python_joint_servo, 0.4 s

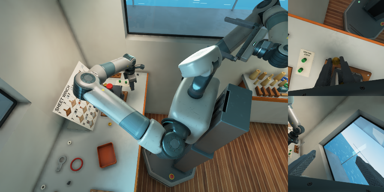R joints 36 135 103 135 142 -114 56, 56 -268 1406, 95 -30 -8, -17 -72 67, 128. L joints 109 0 -107 103 -74 70 -35, 469 -114 943, 0 0 -100, -73 68 0, 24. Torso joints 662. Base. Camera 86 430 1783, 26 -50 -82, -89 -45 0
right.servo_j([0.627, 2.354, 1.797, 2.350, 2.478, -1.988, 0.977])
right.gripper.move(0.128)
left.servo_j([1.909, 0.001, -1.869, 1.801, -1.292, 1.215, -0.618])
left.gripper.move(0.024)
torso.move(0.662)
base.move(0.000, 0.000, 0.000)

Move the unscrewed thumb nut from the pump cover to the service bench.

right.servo_j([0.629, 2.354, 1.798, 2.351, 2.481, -1.987, 0.978])
left.servo_j([1.748, -0.045, -1.968, 1.795, -1.482, 1.139, -0.977])
left.gripper.move(0.000)
